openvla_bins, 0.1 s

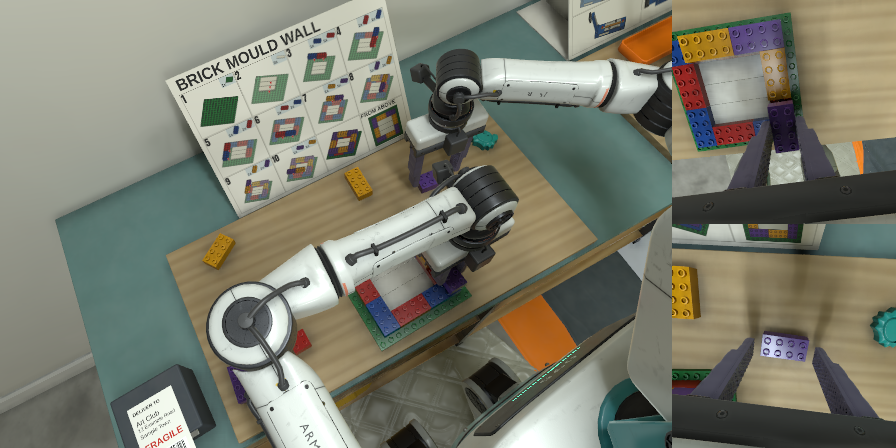R 193 -103 891, 6 42 90, 93 -36 10, 77. L 191 79 770, 7 42 90, 87 -47 16, 30. Base. Camera 834, -6 -42 -90

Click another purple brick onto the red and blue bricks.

128 128 128 128 128 128 154 128 129 131 128 128 128 0 128 128 128
